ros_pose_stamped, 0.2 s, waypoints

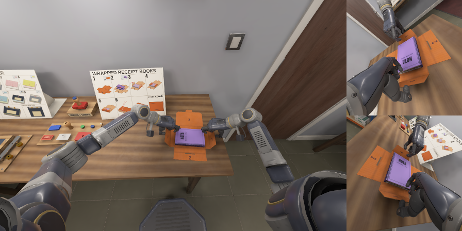R 465 -243 33, 3 6 -100, 39 92 7, 27, tips 16 19 106, 16 77 108, 6 44 74, -10 40 66, -22 40 59. L 495 -12 32, 1 -6 -100, -13 99 -6, 28, tips 15 -17 107, 16 -77 108, 6 -44 74, -10 -40 67, -22 -39 60. Base. Head -4 50. Camera 108 -5 652, 64 -5 -77, -7 -100 0
right_pose: {position: {x: 0.4647, y: -0.2432, z: 0.0333}, orientation: {x: 0.197, y: 0.980, z: 0.032, w: 0.008}}
right_gripper: {position: 0.0267}
right_thumb: {thumb_x: 0.0164, thumb_y: 0.0186, thumb_z: 0.1058}
right_index: {index_x: 0.0162, index_y: 0.0770, index_z: 0.1080}
right_middle: {middle_x: 0.0061, middle_y: 0.0436, middle_z: 0.0743}
right_ring: {ring_x: -0.0098, ring_y: 0.0400, ring_z: 0.0658}
right_little: {little_x: -0.0217, little_y: 0.0395, little_z: 0.0594}
left_pose: {position: {x: 0.4949, y: -0.0118, z: 0.0318}, orientation: {x: -0.066, y: 0.997, z: -0.031, w: 0.003}}
left_gripper: {position: 0.0284}
left_thumb: {thumb_x: 0.0154, thumb_y: -0.0169, thumb_z: 0.1066}
left_index: {index_x: 0.0163, index_y: -0.0770, index_z: 0.1077}
left_middle: {middle_x: 0.0061, middle_y: -0.0436, middle_z: 0.0742}
left_ring: {ring_x: -0.0098, ring_y: -0.0402, ring_z: 0.0666}
left_little: {little_x: -0.0215, little_y: -0.0393, little_z: 0.0598}
base: {forward: 0.0000, left: 0.0000, turn_left: 0.000}
head: {pan: -0.071, tilt: 0.872}

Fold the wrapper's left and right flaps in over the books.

right_pose: {position: {x: 0.4650, y: -0.2343, z: 0.0331}, orientation: {x: 0.197, y: 0.980, z: 0.035, w: 0.006}}
right_gripper: {position: 0.0254}
right_thumb: {thumb_x: 0.0175, thumb_y: 0.0199, thumb_z: 0.1050}
right_index: {index_x: 0.0161, index_y: 0.0767, index_z: 0.1072}
right_middle: {middle_x: 0.0062, middle_y: 0.0436, middle_z: 0.0741}
right_ring: {ring_x: -0.0099, ring_y: 0.0400, ring_z: 0.0653}
right_little: {little_x: -0.0214, little_y: 0.0395, little_z: 0.0591}
left_pose: {position: {x: 0.4924, y: -0.0211, z: 0.0316}, orientation: {x: -0.066, y: 0.997, z: -0.034, w: 0.001}}
left_gripper: {position: 0.0248}
left_thumb: {thumb_x: 0.0174, thumb_y: -0.0202, thumb_z: 0.1048}
left_index: {index_x: 0.0158, index_y: -0.0771, index_z: 0.1081}
left_middle: {middle_x: 0.0061, middle_y: -0.0436, middle_z: 0.0735}
left_ring: {ring_x: -0.0099, ring_y: -0.0402, ring_z: 0.0666}
left_little: {little_x: -0.0212, little_y: -0.0385, little_z: 0.0593}
